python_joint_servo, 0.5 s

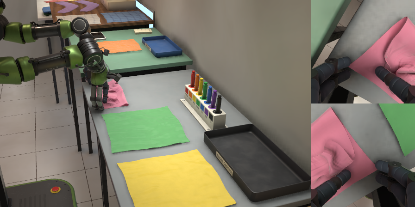R joints -13 -17 111 30 -67 129, 379 -100 17, 0 -1 -100, -51 -86 1, 37, tips 0 -28 145, 12 27 147, -12 26 147. L joints -11 -16 110 32 -69 126, 390 106 17, 0 0 -100, 50 -87 0, 37, tips 0 28 145, 12 -27 146, -12 -27 147. Torso joints 681. Base. Camera 217 -1310 634, 26 85 -46, 95 -30 0
right.servo_j([-0.230, -0.297, 1.943, 0.520, -1.176, 2.249])
right.gripper.move(0.037)
right.move_thumb(0.000, -0.028, 0.145)
right.move_index(0.012, 0.027, 0.147)
right.move_middle(-0.012, 0.026, 0.147)
left.servo_j([-0.193, -0.274, 1.922, 0.550, -1.200, 2.198])
left.gripper.move(0.037)
left.move_thumb(0.000, 0.028, 0.145)
left.move_index(0.012, -0.027, 0.146)
left.move_middle(-0.012, -0.027, 0.147)
torso.move(0.681)
base.move(0.000, 0.000, 0.000)

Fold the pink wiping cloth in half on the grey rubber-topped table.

right.servo_j([-0.249, -0.292, 1.930, 0.512, -1.162, 2.265])
right.gripper.move(0.039)
right.move_thumb(0.000, -0.029, 0.146)
right.move_middle(-0.012, 0.026, 0.146)
left.servo_j([-0.212, -0.271, 1.916, 0.540, -1.190, 2.215])
left.gripper.move(0.039)
left.move_thumb(0.000, 0.029, 0.146)
left.move_middle(-0.012, -0.027, 0.146)
